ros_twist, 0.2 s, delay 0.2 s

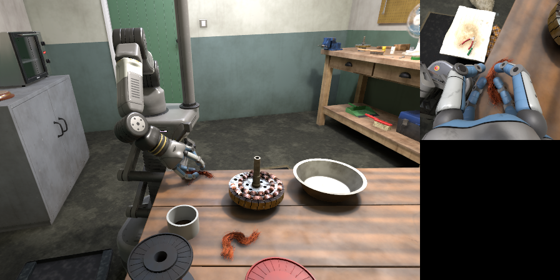R 367 267 19, -38 61 -70, 86 -4 -51, 24, tips 0 -20 123, 19 0 123, 0 18 123, -18 0 123. Camera 1004 438 406, -90 -18 -41, -18 98 -4

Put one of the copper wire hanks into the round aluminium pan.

twist: {linear: {x: 0.000, y: 0.000, z: 0.000}, angular: {x: 0.00, y: 0.00, z: 0.00}}
gripper: {position: 0.012}
thumb: {thumb_x: 0.000, thumb_y: 0.017, thumb_z: -0.004}
index: {index_x: -0.014, index_y: 0.000, index_z: -0.002}
middle: {middle_x: 0.000, middle_y: -0.013, middle_z: -0.005}
ring: {ring_x: 0.013, ring_y: 0.000, ring_z: -0.005}
